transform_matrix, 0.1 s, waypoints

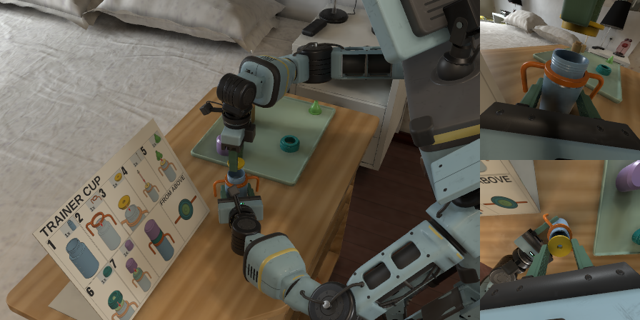R 562 -23 154, 1 0 -100, -9 -100 0, 44. L 564 -30 48, 29 -94 -18, -96 -29 0, 59. Base. Camera 383 963 996, 13 -76 -64, -99 -17 0
right matrix: 0.996 -0.085 0.007 0.562 -0.085 -0.996 -0.003 -0.023 0.007 0.003 -1.000 0.154; gripper: 0.044
left matrix: 0.055 -0.957 0.285 0.564 -0.176 -0.290 -0.941 -0.030 0.983 0.001 -0.185 0.048; gripper: 0.059
base: 0.000 0.000 0.000

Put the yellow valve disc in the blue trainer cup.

right matrix: 0.983 -0.084 0.164 0.560 -0.083 -0.996 -0.012 -0.022 0.165 -0.002 -0.986 0.140; gripper: 0.041
left matrix: 0.048 -0.959 0.278 0.564 -0.185 -0.282 -0.941 -0.030 0.982 -0.007 -0.191 0.047; gripper: 0.050
